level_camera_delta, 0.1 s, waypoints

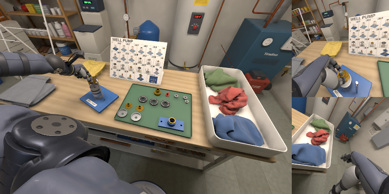R 537 312 107, 0 100 0, 59 0 81, 96, tips 15 -12 123, 21 106 124, 4 106 125, -13 107 122, -28 104 102. L -316 414 526, 35 92 14, 38 0 -92, 7, tips 15 -31 124, 16 -60 126, 6 -45 63, -10 -43 56, -22 -42 51. Base. Head 36 47. Camera 585, 0 73 68, 100 0 0

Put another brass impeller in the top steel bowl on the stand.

R500500499 L500533500499495500493t501488497i502513496m500500500r500500500l501501501 B500500499 E500500
